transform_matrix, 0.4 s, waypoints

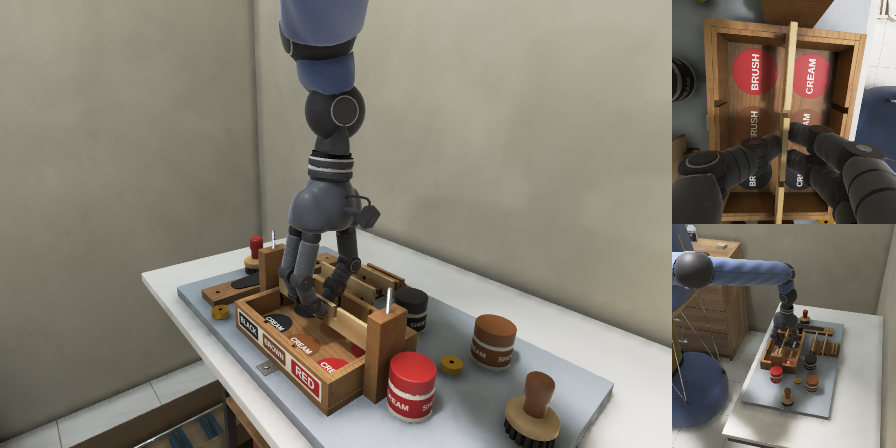R 730 -164 99, -7 0 -100, -100 -6 7, 0, tips 0 -12 176, 15 10 178, -15 10 178. Base. Camera 445 -565 376, 58 75 -31, 80 -60 3
matrix: 0.061 -0.995 -0.073 0.730 -0.998 -0.061 -0.005 -0.164 0.000 0.073 -0.997 0.099; gripper: 0.000; thumb: 0.000 -0.012 0.176; index: 0.015 0.010 0.178; middle: -0.015 0.010 0.178
base: 0.000 0.000 0.000

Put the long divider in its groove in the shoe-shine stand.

matrix: 0.061 -0.996 -0.060 0.731 -0.998 -0.061 -0.013 -0.164 0.009 0.061 -0.998 0.093; thumb: 0.000 0.007 0.166; index: 0.015 -0.004 0.171; middle: -0.015 -0.004 0.172
base: -0.001 0.000 0.000
